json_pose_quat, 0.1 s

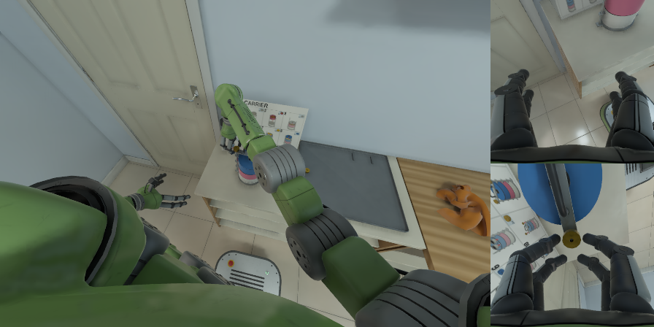R 566 175 189, 0 1 -100, -93 37 1, 33, tips 18 -25 147, 18 24 146, -18 16 145, -18 -17 145. L 330 376 133, 69 -25 -68, -44 -89 -12, 126, tips 18 74 147, 18 -74 147, -18 -74 147, -18 74 147. Base. Camera 103 18 766, 55 12 -83, 21 -98 0
{"right": {"position": [0.566, 0.175, 0.189], "rotation": [0.001, -0.563, 0.827, 0.004], "gripper": 0.033, "thumb": [0.018, -0.025, 0.147], "index": [0.018, 0.024, 0.146], "middle": [-0.018, 0.016, 0.145], "ring": [-0.018, -0.017, 0.145]}, "left": {"position": [0.330, 0.376, 0.133], "rotation": [0.034, 0.887, -0.233, 0.397], "gripper": 0.126, "thumb": [0.018, 0.074, 0.147], "index": [0.018, -0.074, 0.147], "middle": [-0.018, -0.074, 0.147], "ring": [-0.018, 0.074, 0.147]}, "base": [0.000, 0.000, 0.000]}

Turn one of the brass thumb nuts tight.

{"right": {"position": [0.557, 0.176, 0.188], "rotation": [-0.001, -0.750, 0.661, 0.004], "middle": [-0.018, 0.024, 0.146], "ring": [-0.018, -0.023, 0.146]}, "left": {"position": [0.329, 0.376, 0.133], "rotation": [0.033, 0.887, -0.233, 0.397]}}
